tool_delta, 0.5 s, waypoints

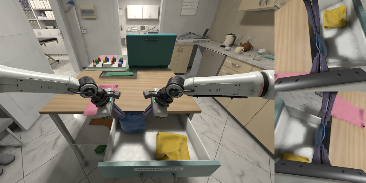R 39 418 384, -38 88 28, -1 -31 95, 4. L -81 418 384, 37 88 29, 1 31 -95, 4. Base. Head 0 34. Camera 1258, 0 56 83, 100 0 0

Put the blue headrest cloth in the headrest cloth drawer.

R483397543510498504496 L482604542489498496497 B500500500 E500501
